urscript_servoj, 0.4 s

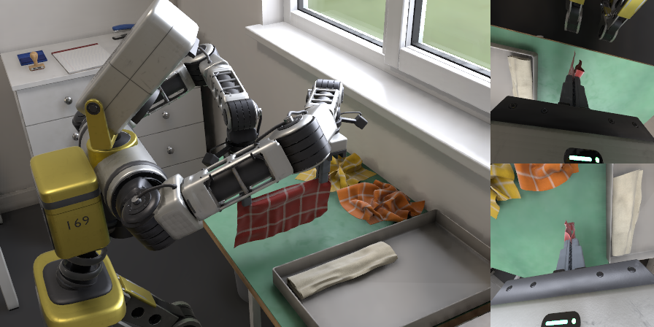R joints 117 21 -114 79 -60 84 51, 490 -96 155, -5 0 -100, 0 -100 0, 2. L joints 110 -2 -89 99 110 -87 101, 290 -95 157, 0 0 -100, 1 100 0, 2. Torso joints 296. Base. Camera -143 -1078 875, 35 79 -50, 90 -43 -5
servoj([2.0456, 0.3593, -1.9921, 1.3875, -1.0496, 1.4631, 0.8939]) # right
rq_move(249) # right
servoj([1.9286, -0.0380, -1.5532, 1.7330, 1.9277, -1.5193, 1.7592]) # left
rq_move(250) # left
set_torso([0.296])
set_base([0.000, 0.000, 0.0000])

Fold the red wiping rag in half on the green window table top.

servoj([2.0455, 0.3591, -1.9919, 1.3874, -1.0500, 1.4622, 0.8945]) # right
rq_move(255) # right
rq_move(255) # left
set_base([0.000, 0.000, 0.0001])
